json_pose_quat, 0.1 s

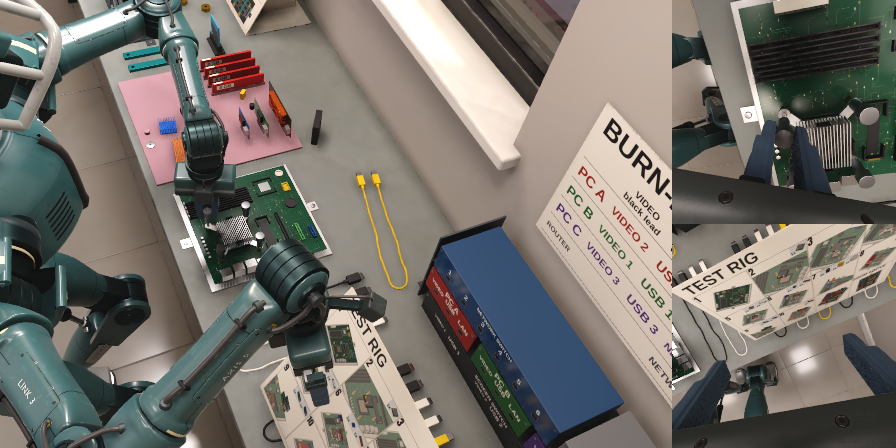R 446 -401 362, 17 -1 -98, -4 -100 0, 110. L 367 69 81, -1 0 -100, 98 -22 -1, 17. Base. Camera 296 -757 1170, 23 55 -80, 96 -25 11
{"right": {"position": [0.446, -0.401, 0.362], "rotation": [0.003, 0.996, -0.018, 0.088], "gripper": 0.110}, "left": {"position": [0.367, 0.069, 0.081], "rotation": [0.004, -0.780, -0.626, 0.003], "gripper": 0.017}, "base": [0.000, 0.000, 0.000]}

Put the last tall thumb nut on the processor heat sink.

{"left": {"position": [0.367, 0.071, 0.080], "rotation": [0.002, -0.780, -0.625, 0.001], "gripper": 0.000}}
